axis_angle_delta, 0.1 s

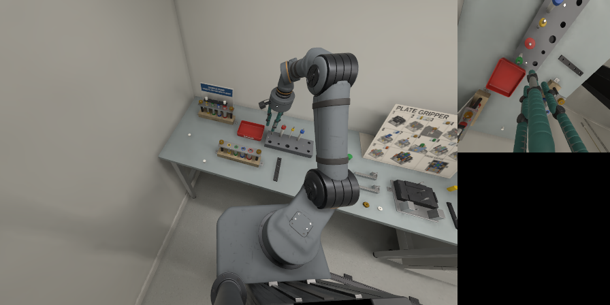R 588 -87 159, 0 1 -100, -54 -84 -1, 34. Camera 10 166 825, 54 -2 -84, -5 -100 0

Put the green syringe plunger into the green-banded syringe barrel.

position: 2.0 -1.3 0.2; rotation: -0.03 -0.01 1.00 18.5
